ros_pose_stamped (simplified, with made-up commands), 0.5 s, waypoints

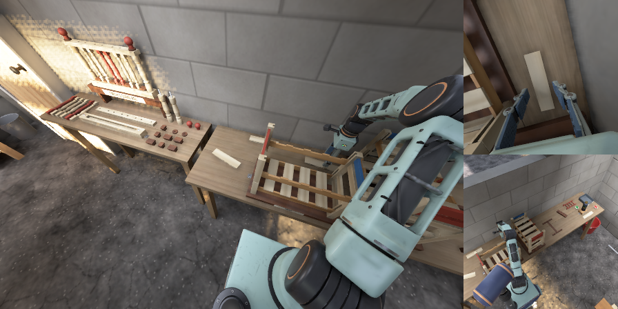R 601 -135 67, -1 0 -100, 100 -4 -1, 60. Base. Camera -11 161 714, 57 21 -80, 35 -94 0
pose: {position: {x: 0.6014, y: -0.1352, z: 0.0668}, orientation: {x: -0.721, y: -0.693, z: 0.002, w: 0.004}}
gripper: {position: 0.0600}
base: {forward: 0.0000, left: 0.0000, turn_left: 0.000}

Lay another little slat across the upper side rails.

pose: {position: {x: 0.6003, y: -0.1331, z: 0.0233}, orientation: {x: -0.721, y: -0.693, z: -0.002, w: 0.002}}
base: {forward: 0.0000, left: -0.0002, turn_left: 0.000}
